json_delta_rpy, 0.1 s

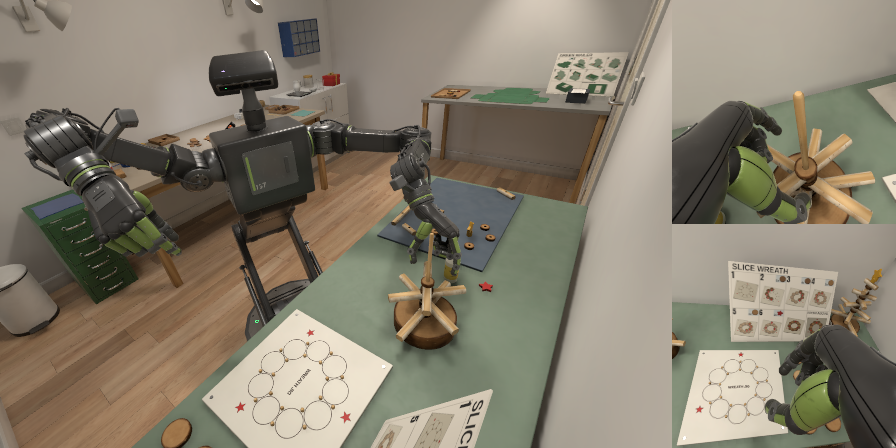R 521 -299 378, 1 43 -90, 100 0 1, 18, tips 15 23 124, 15 70 125, 6 43 75, -10 40 66, -21 39 60. L 642 179 181, 23 -39 -89, -87 -49 -1, 50, tips 17 -4 122, 14 -95 124, 6 -43 74, -10 -41 66, -22 -39 59. Base. Camera 1044 -236 671, -76 35 -55, 47 88 -9

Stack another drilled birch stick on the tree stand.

{"left": {"grip": 0.74}}
